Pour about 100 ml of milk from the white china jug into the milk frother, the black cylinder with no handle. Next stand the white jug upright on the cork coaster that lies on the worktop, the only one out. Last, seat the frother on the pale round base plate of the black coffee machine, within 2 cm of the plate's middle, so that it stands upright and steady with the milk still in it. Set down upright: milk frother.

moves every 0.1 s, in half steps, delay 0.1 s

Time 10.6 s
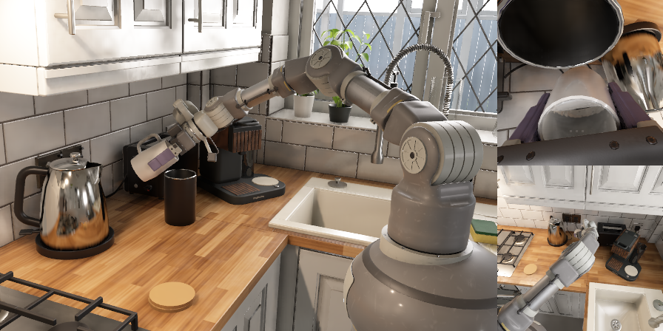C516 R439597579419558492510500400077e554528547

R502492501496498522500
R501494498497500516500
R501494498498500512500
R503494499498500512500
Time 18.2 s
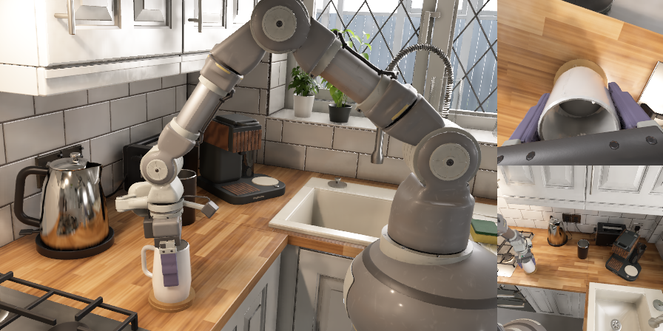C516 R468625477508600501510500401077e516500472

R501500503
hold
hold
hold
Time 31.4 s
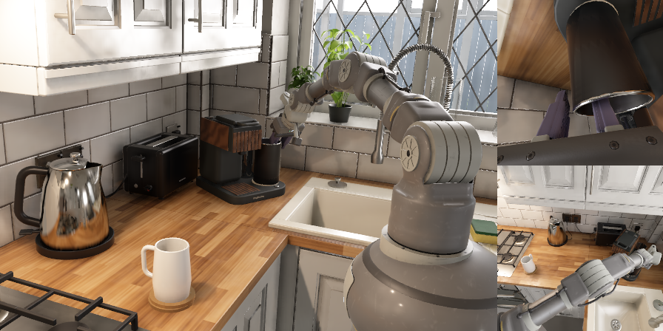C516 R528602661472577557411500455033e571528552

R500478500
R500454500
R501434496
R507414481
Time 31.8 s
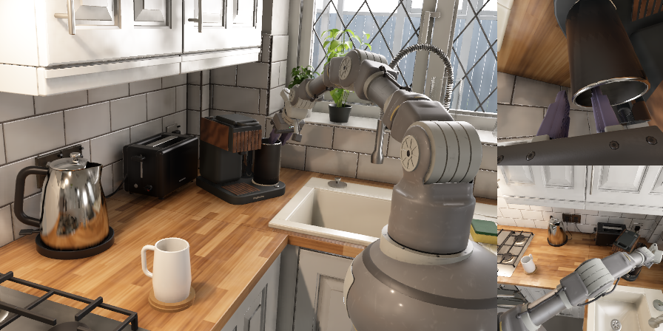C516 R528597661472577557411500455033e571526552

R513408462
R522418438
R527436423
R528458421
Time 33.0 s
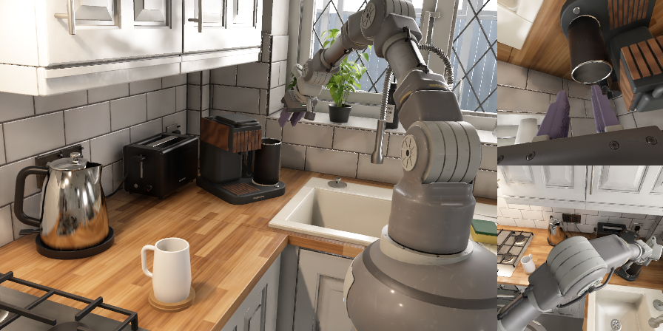C516 R534578642472577558411500455033e578496537

hold
hold
hold
hold
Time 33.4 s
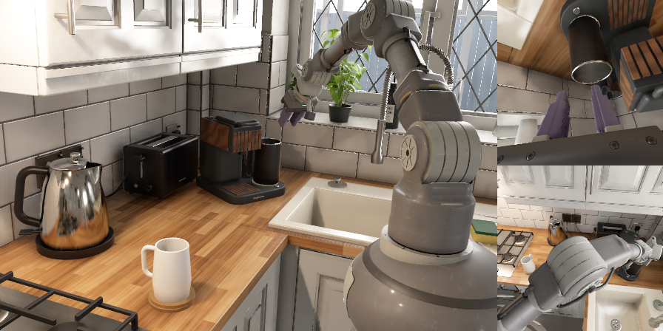C516 R534578642472577557411500455033e578496537

hold
hold
hold
hold
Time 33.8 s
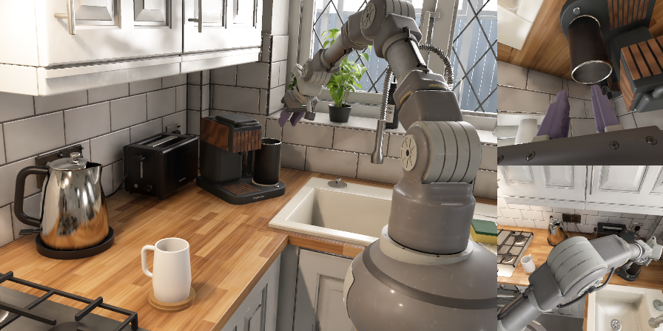C516 R534578642472577557411500455033e578496537

hold
hold
hold
hold
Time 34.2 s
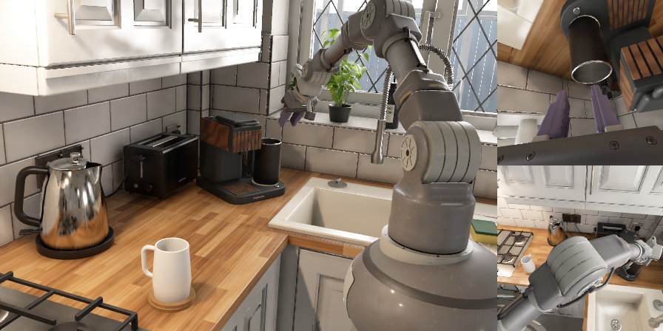C516 R534578642472577557411500455033e578496537

done
